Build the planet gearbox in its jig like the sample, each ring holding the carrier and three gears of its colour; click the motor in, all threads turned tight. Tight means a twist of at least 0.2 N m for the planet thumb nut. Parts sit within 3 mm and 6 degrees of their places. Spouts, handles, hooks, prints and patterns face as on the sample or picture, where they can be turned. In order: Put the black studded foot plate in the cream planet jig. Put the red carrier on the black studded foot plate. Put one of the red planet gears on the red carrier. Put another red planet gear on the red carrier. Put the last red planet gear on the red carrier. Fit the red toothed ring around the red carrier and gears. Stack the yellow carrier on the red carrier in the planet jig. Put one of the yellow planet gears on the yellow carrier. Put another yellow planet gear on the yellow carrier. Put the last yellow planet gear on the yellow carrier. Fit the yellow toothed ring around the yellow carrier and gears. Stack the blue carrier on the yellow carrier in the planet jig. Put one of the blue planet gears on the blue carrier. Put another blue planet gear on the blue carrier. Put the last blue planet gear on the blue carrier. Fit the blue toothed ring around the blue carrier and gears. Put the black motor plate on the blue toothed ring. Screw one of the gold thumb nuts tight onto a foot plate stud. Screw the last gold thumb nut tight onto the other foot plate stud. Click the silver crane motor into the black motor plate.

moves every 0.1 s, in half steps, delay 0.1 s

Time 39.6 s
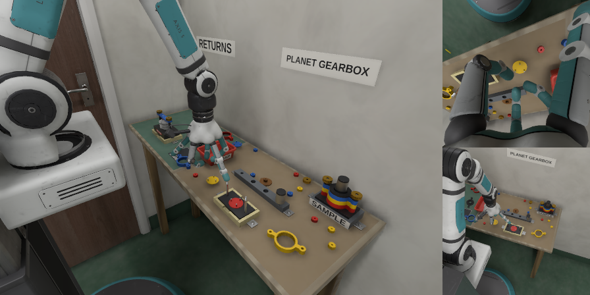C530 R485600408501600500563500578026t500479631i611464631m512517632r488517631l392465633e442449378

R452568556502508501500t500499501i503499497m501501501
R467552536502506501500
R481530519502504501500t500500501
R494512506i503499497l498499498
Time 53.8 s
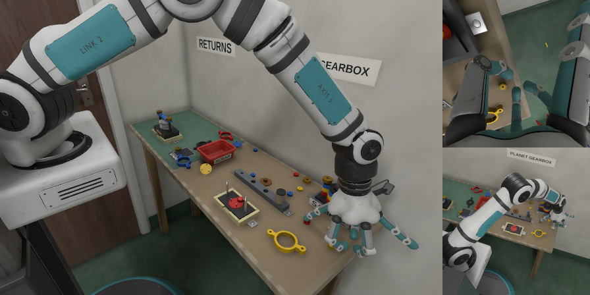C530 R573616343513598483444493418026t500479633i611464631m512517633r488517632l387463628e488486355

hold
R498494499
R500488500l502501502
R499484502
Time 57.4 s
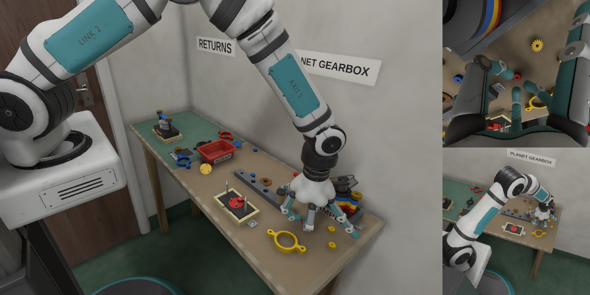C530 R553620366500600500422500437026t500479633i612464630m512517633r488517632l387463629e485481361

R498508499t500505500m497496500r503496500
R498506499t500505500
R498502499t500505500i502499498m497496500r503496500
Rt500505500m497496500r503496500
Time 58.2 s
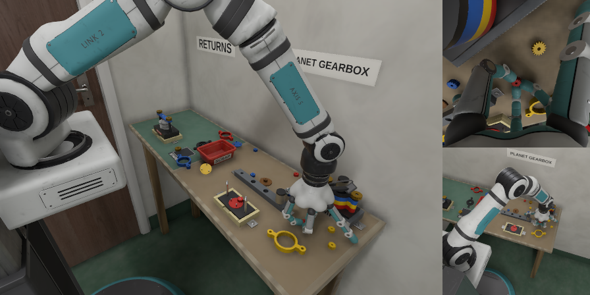C530 R553623365500600500422500437012t500487633i612464630m508512634r492512633l387463629e487483361

Rt500507494i494502505m496495495r503495495l507503507
Rt500507495i494502505l507503506
Ri494502504l508503506
R497492501i495502504l506502505
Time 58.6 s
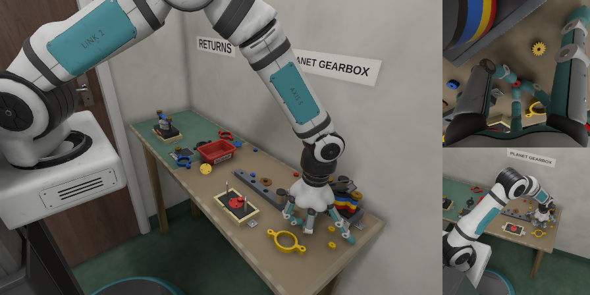C530 R554623365500600500422500437011t500487632i607465635m508511632r492511632l391465633e487483361

R498482499i496501503l505501504
R498460499
R496434499i499500500
R489414503500498500500
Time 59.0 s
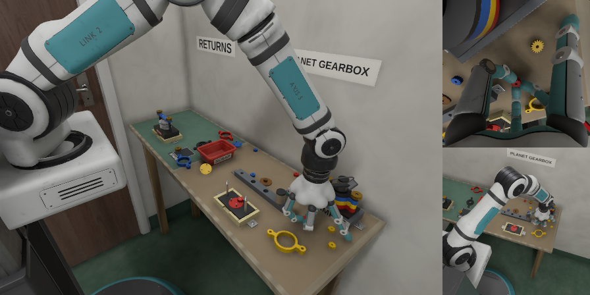C530 R553619365500600500422500437011t500487632i599468640m508511632r492511632l399467639e485480361

R477408507
R460408514500494500500
R439414520500490500500
R417432528499488502500
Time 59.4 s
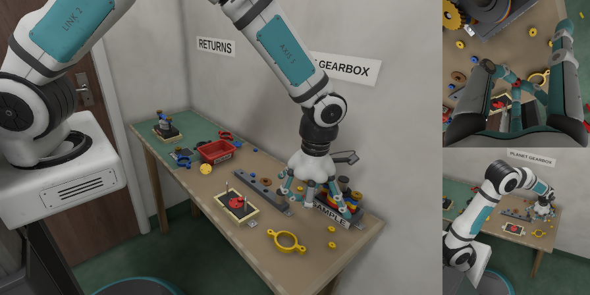C530 R549600367501600500424500435011t500487632i595469643m508511632r492511632l399467640e474467361

R405456532499488502500
R401490533499488502500
R401520533500488500500
R401552533502486501500
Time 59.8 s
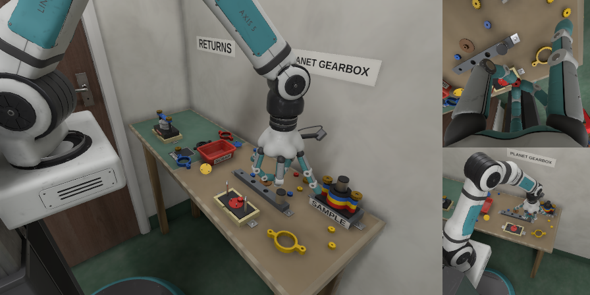C530 R530591373500600500430500429011t500487632i595469643m508511632r492511632l399467640e459455364

R403572532501486503500
R416576525499488502500
R434570521500490500500
R456550513
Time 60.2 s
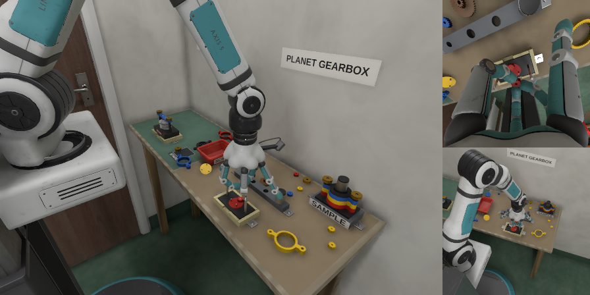C530 R512602380500600500436500423011t500487632i594469643m508511632r492511632l399467640e458455368

R475528507502496501500
R489510503
hold
R499498497
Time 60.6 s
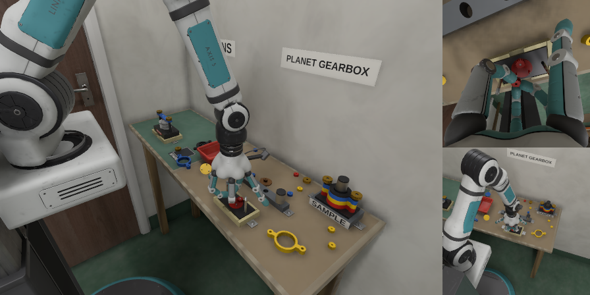C530 R504612383500600500440500420011t500487632i594469643m508511632r492511632l399467640e461458371

hold
Rm496496497r504496497l501501501
hold
hold
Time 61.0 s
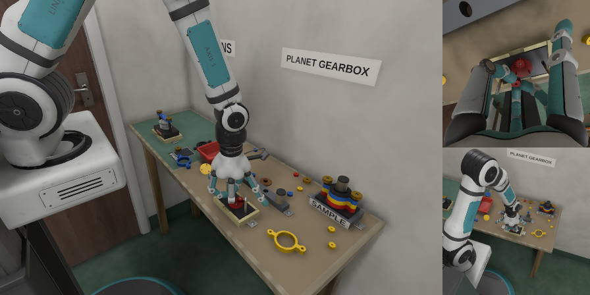C530 R504612382500600500440500420011t500487632i594469643m508511632r492511632l400467640e461458370

R501500498
hold
hold
R499498497
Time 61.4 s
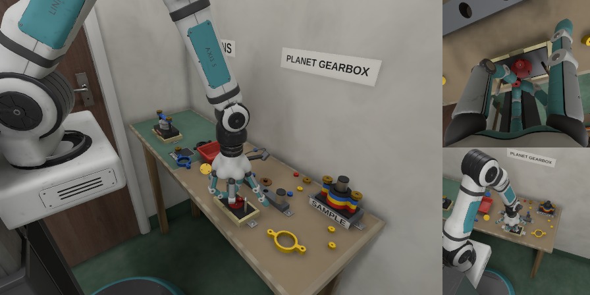C530 R504612382500600500440500420011t500488632i594469643m508511632r492512632l400468640e461458370

hold
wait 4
R498500499500502500500
R500506500500504500500
R502508501500504500500
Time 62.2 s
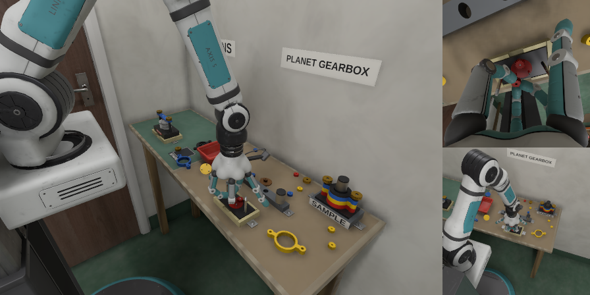C530 R504612382500600500439500421011t500488632i594469643m508511632r492512632l400468640e461458371

R500508500
R501508498
R499508497
R499508497t500505497m496495496r504495496
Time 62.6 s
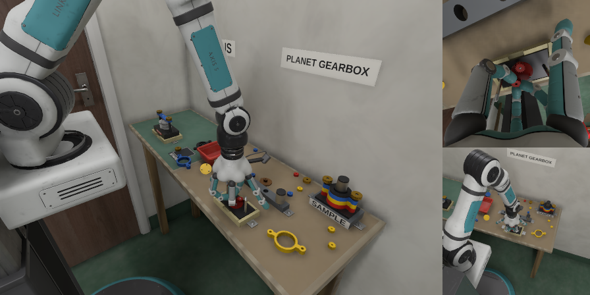C530 R504614382500600500438500422011t500488632i594469643m508511632r492512632l400468640e463459371

R498508499
R498510499
R500508500
R501506498
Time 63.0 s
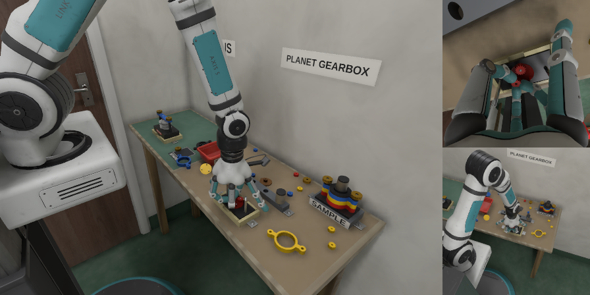C530 R504617383499600500438500422011t500487632i594469643m508511632r492512632l400468640e465461372

hold
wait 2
Rt500504497i504499497m497496497r503496497
R499498497t500501499i501500499m499499499r501499499
R499496497t500499500i501500500m500501500r500501500
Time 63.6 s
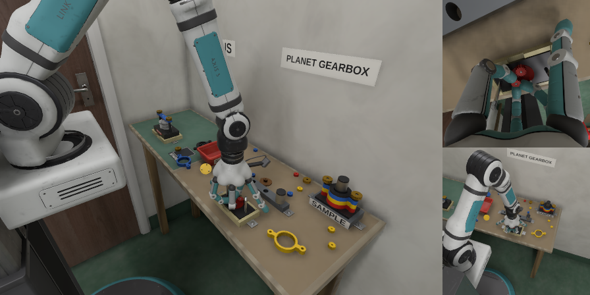C530 R504617382500600500438500422011t500487632i594469644m508511632r492512632l400468640e466461372

hold
Rt500499500m500501500r500501500
Rm501501500r499501500
Rt500496500i504499498m502503500r498503500l498499498
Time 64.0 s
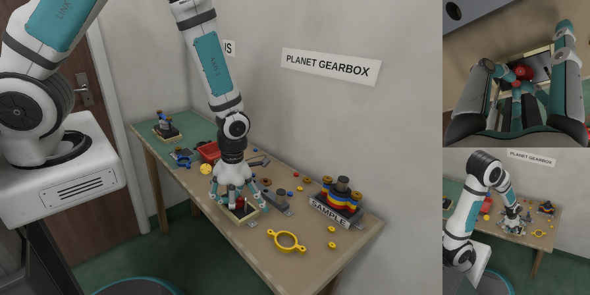C530 R504617382500600500438500422014t500485633i595469643m509512633r491513633l400468640e465461372

Rt500494500i508497494m504505500r496505500l494498496
Ri512496491m503504500r497504500l491497493
R500496500i508497494r498502500l492497494
R501488498i513496489l495498496
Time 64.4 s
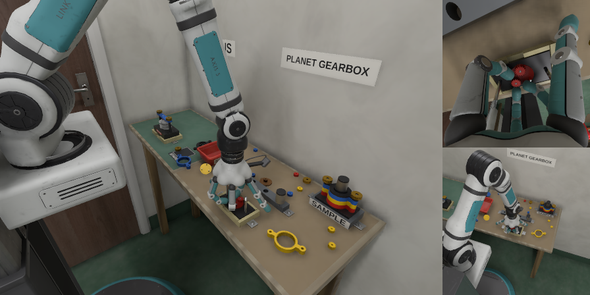C530 R504617382500600500438500422025t500480633i601467639m512517633r488517633l396466637e465461372

R501478498i509497492l496499496
R501458503500494500500l496499496
R509444511500484500500i506498495
R525450525500464500500l492497493
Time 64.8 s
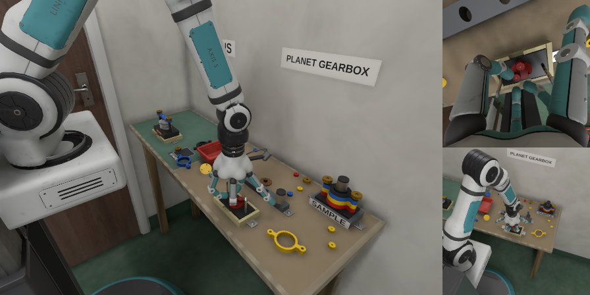C530 R505611383500600500441500420026t500479633i607465634m512517633r488517633l393466635e462458371

R543466543500446500500
R562484562500432500500i504499496
R575494575500432500500l497499497
R579498580500446500500
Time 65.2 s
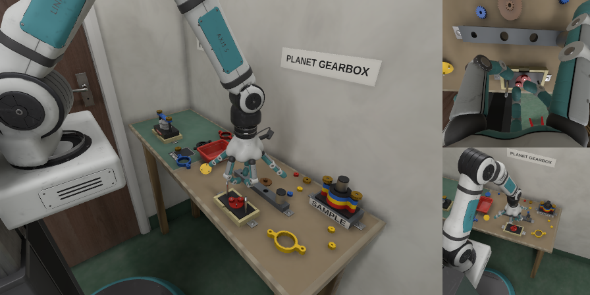C530 R514605392500600500472500404026t500479633i611464631m512517633r488517633l388464630e460457373

R578500578502466501500i503499497
R567510566503484499500
R552518553
R533522534
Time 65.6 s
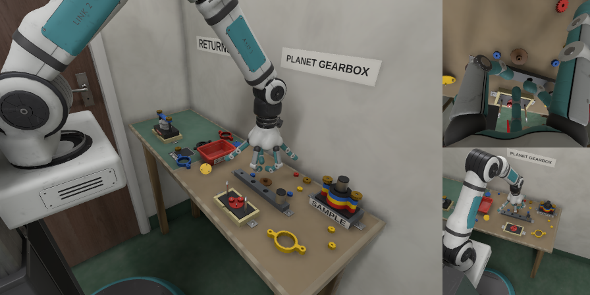C530 R531606409500600500500500400026t500479633i611464631m512517633r488517633l389464631e468466381

R517518518500500500500
R505510504
R501502498
hold
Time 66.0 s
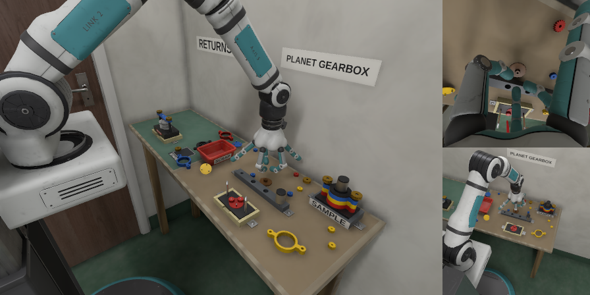C530 R535610413499600499500499400026t500479633i612464630m512517633r488517633l389464631e472472385

hold
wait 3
R499498497499500502500
R499498496498500506500
R499500491496500511500
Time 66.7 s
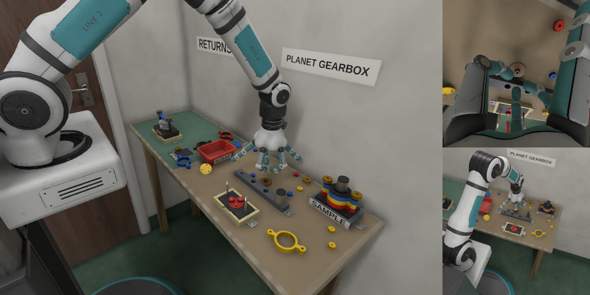C530 R535609413499600499500499400026t500479633i612464630m512517633r488517633l389464631e472472385

R498502487494500519500
R498508487493500521500
R499514489495500522500
R499516491497500516500
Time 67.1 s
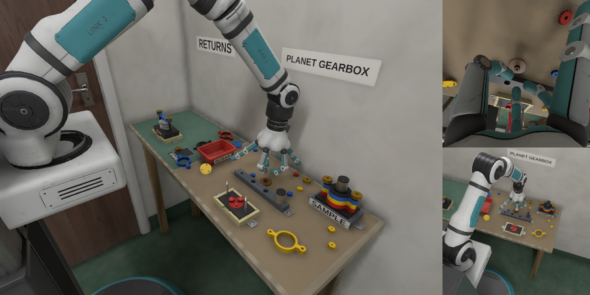C530 R535610411489599496500496400026t500479633i612464630m512517633r488517633l389464631e476476385

R498516493498500508500
R497514495499500504500
R499512497
R501508498
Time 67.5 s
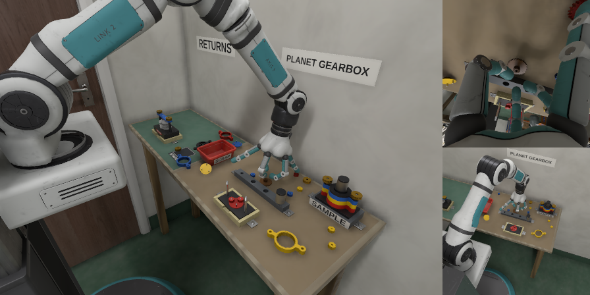C530 R534614410479598493501493400026t500479633i612464630m512517633r488517633l389464631e480481386

R498506499
R497504497
R494502494
R487500489i502499498
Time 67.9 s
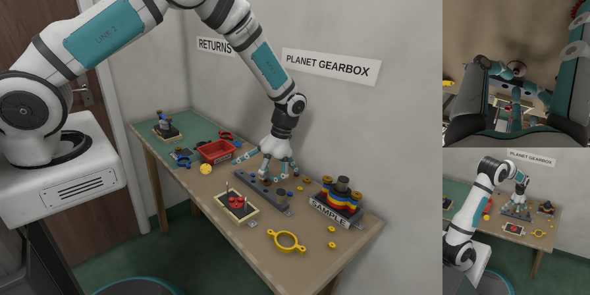C530 R534616410480598494501494400026t500479633i613463629m512517633r488517633l389464631e480482386

R481500487
R478498484
R476498482i500500499
R475498481
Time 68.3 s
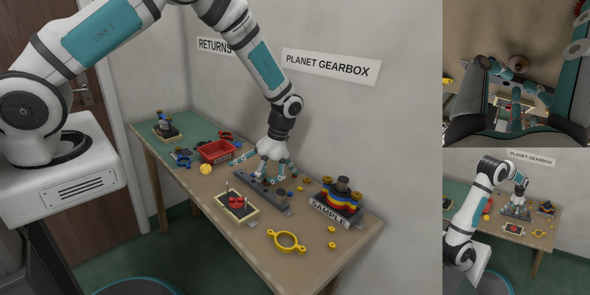C530 R531616407480598494501494400026t500479633i615462627m512517633r488517633l389464631e479480385

R476498482i498501502
R478498482i497501503
R480500485i497501503
R485500489i497501502
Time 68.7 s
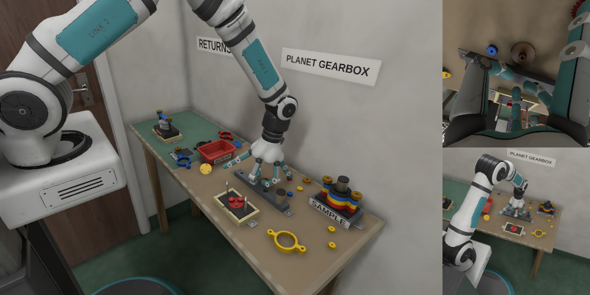C530 R526615404480598494501494400026t500479633i612463629m512517633r488517633l389464631e477477383

R492500493
R495498496i498501501
R497498497i503500496
R499492497i504499495
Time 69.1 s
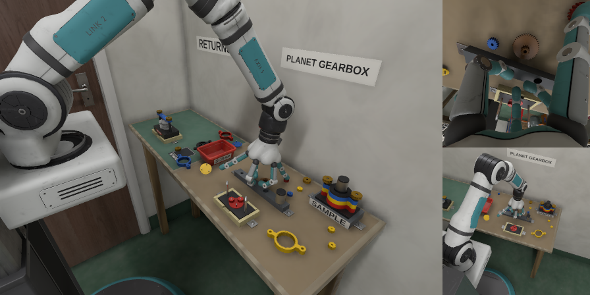C530 R524615402480598494501494400026t500479633i609464633m512517633r488517633l389464631e476475382

R499488497i505499494
R500488500i503499496
Ri502499498
hold
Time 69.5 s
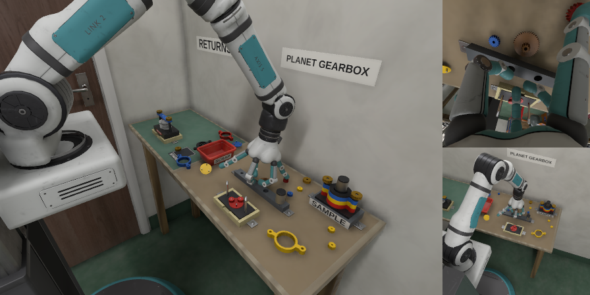C530 R524614402480598494501494400026t500479633i610465632m512517633r488517633l389464631e476474382

hold
R499490497
R501478498501496498500
R506456500504484499500
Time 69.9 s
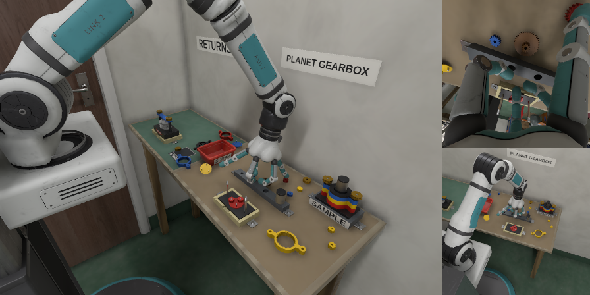C530 R524612402479598493501494400026t500479633i609465633m512517633r488517633l389464631e476474382

R511438504507470498500
R521430507511450497500
R529436509514432496500
R537456510516422497500
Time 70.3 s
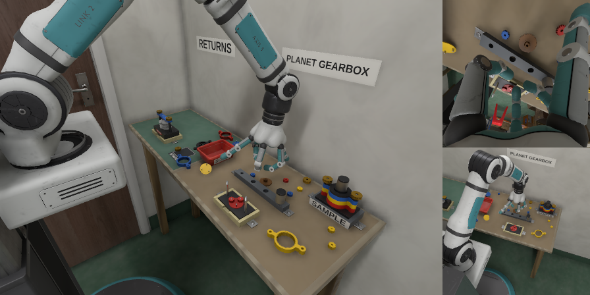C530 R527601403482598494523498403026t500479633i609465633m512517633r488517633l389464631e471468380

R541476511516418495500
R541492511515418494500
R542498514513418494500
R542506514511416493500
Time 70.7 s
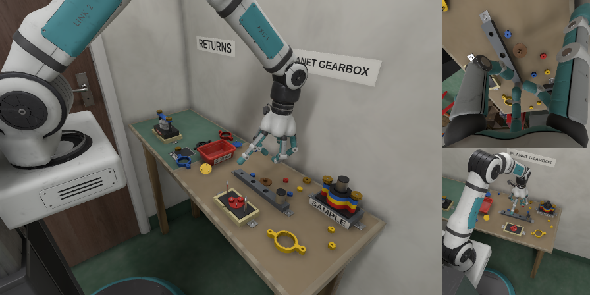C530 R536595406489599497574506433026t500479633i609465633m512517633r488517633l389464631e470467380

R542514512509416492500
R541536511509418492500
R540558513507422492500
R534570511504436493500
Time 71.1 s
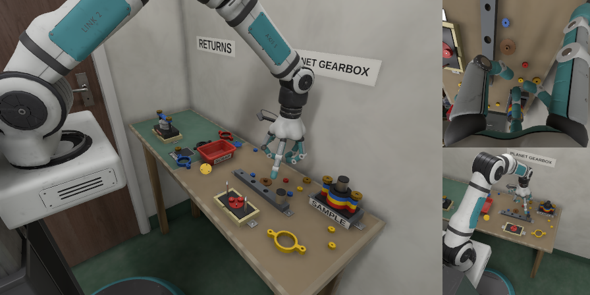C530 R546601410496600499600504495026t500479633i609465633m512517633r488517633l389464631e474472381

R527568509504452493500
R518548504502472494500
R508526501
R502510501500498500500
